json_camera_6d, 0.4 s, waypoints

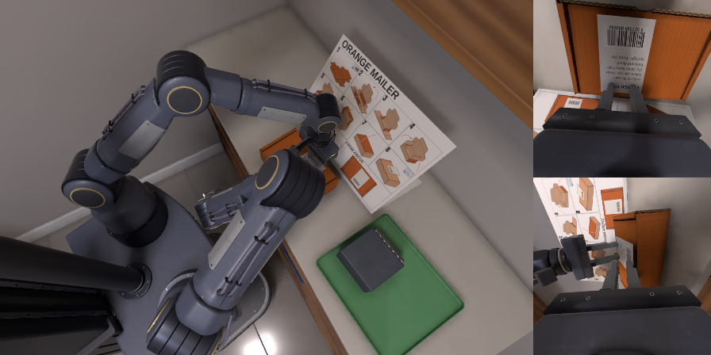R 45 5 835, 81 -35 47, -23 55 80, 14. L 144 -56 876, 6 40 91, -55 -75 37, 28. Base. Camera 865, -6 -40 -91
{"right": {"position": [0.045, 0.005, 0.835], "rotation": [0.545, 0.753, -0.368, -0.225, 0.554, 0.801], "gripper": 0.014}, "left": {"position": [0.144, -0.056, 0.876], "rotation": [-0.836, 0.519, -0.176, -0.545, -0.754, 0.368], "gripper": 0.028}, "base": [0.000, 0.000, 0.000]}

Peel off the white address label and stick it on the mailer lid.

{"right": {"position": [0.025, 0.026, 0.858], "rotation": [0.540, 0.757, -0.368, -0.227, 0.552, 0.802], "gripper": 0.009}, "left": {"position": [0.144, -0.055, 0.879], "rotation": [-0.836, 0.520, -0.175, -0.545, -0.754, 0.367], "gripper": 0.028}, "base": [0.000, 0.000, 0.000]}
